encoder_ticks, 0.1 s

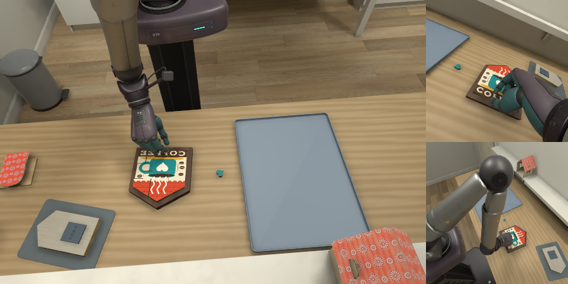R joints 11 63 -18 134 -35 -65 34, 379 -67 54, 10 30 -95, 98 -21 4, 3, tips 15 33 124, 16 58 125, 6 44 74, -10 40 65, -21 39 59. Torso joints 813. Base. Camera 856 9 750, -55 7 -83, 19 98 -4
2178,2769,1839,3573,1646,1309,2432,3,15,33,124,16,58,125,6,44,74,-10,40,65,-21,39,59,813,0,0,2048

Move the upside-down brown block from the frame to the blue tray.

2180,2774,1840,3570,1647,1307,2430,2,15,32,124,16,59,125,6,44,75,-10,40,66,-21,39,60,813,0,0,2048
